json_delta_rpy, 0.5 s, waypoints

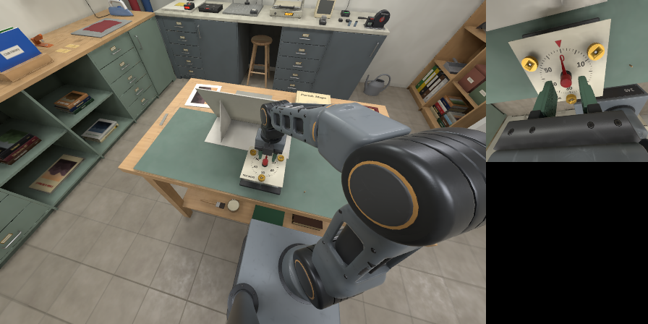R 386 186 142, 1 -1 -100, -1 -100 1, 38. Camera 9 184 630, 55 14 -83, 25 -97 0

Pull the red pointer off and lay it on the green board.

{"arm": {"position": {"x": -5.7, "y": 2.9, "z": -33.9}, "rotation": {"roll": 0.2, "pitch": 0.0, "yaw": 0.5}}}
